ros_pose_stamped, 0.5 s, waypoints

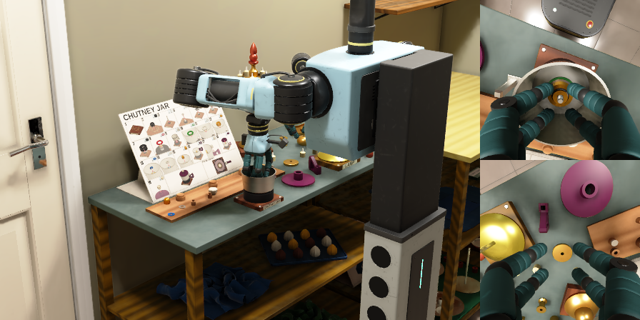R 454 -279 130, 0 0 -100, 38 92 0, 30, tips 18 -23 131, 19 23 131, -19 23 131, -19 -23 131. L 384 2 81, 0 0 -100, -33 94 0, 15, tips 18 16 131, 19 -15 131, -19 -15 131, -19 15 131. Base. Camera -919 1446 887, 64 -67 -36, -73 -69 -1
right_pose: {position: {x: 0.4535, y: -0.2791, z: 0.1295}, orientation: {x: 0.195, y: 0.981, z: 0.000, w: 0.000}}
right_gripper: {position: 0.0296}
right_thumb: {thumb_x: 0.0182, thumb_y: -0.0228, thumb_z: 0.1312}
right_index: {index_x: 0.0186, index_y: 0.0231, index_z: 0.1309}
right_middle: {middle_x: -0.0186, middle_y: 0.0231, middle_z: 0.1313}
right_ring: {ring_x: -0.0186, ring_y: -0.0230, ring_z: 0.1313}
left_pose: {position: {x: 0.3837, y: 0.0023, z: 0.0813}, orientation: {x: 0.167, y: -0.986, z: 0.001, w: 0.000}}
left_gripper: {position: 0.0149}
left_thumb: {thumb_x: 0.0185, thumb_y: 0.0159, thumb_z: 0.1310}
left_index: {index_x: 0.0186, index_y: -0.0152, index_z: 0.1307}
left_middle: {middle_x: -0.0186, middle_y: -0.0148, middle_z: 0.1308}
left_ring: {ring_x: -0.0186, ring_y: 0.0146, ring_z: 0.1309}
base: {forward: 0.0000, left: 0.0000, turn_left: 0.000}

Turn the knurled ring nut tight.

right_pose: {position: {x: 0.4532, y: -0.2791, z: 0.1290}, orientation: {x: 0.191, y: 0.981, z: 0.003, w: 0.002}}
right_gripper: {position: 0.0294}
right_index: {index_x: 0.0186, index_y: 0.0234, index_z: 0.1308}
right_middle: {middle_x: -0.0186, middle_y: 0.0235, middle_z: 0.1312}
right_ring: {ring_x: -0.0186, ring_y: -0.0224, ring_z: 0.1309}
left_pose: {position: {x: 0.3815, y: 0.0039, z: 0.0843}, orientation: {x: 0.648, y: -0.761, z: 0.004, w: -0.002}}
left_gripper: {position: 0.0162}
left_thumb: {thumb_x: 0.0183, thumb_y: 0.0159, thumb_z: 0.1308}
left_index: {index_x: 0.0186, index_y: -0.0166, index_z: 0.1306}
left_middle: {middle_x: -0.0186, middle_y: -0.0155, middle_z: 0.1311}
left_ring: {ring_x: -0.0186, ring_y: 0.0164, ring_z: 0.1310}
base: {forward: -0.0002, left: -0.0003, turn_left: 0.000}
